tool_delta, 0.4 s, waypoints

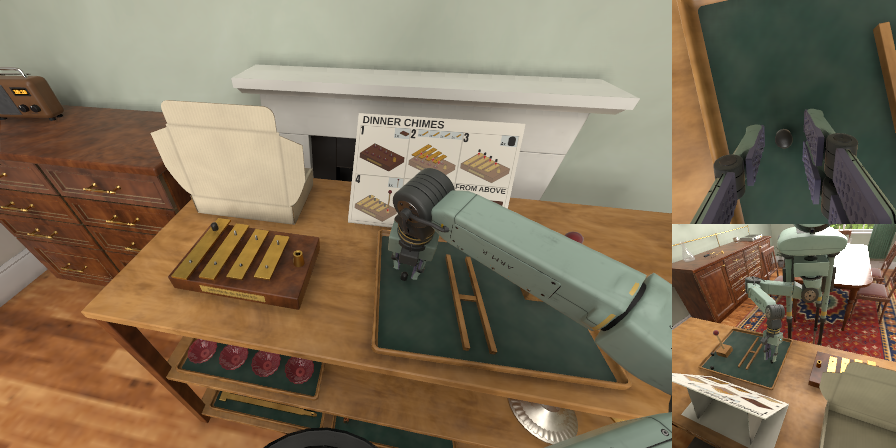R 160 481 418, 11 95 29, 93 0 -36, 31. Base. Camera 533, 0 65 76, 100 0 0

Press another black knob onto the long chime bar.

R493500521500500499500 B499500500
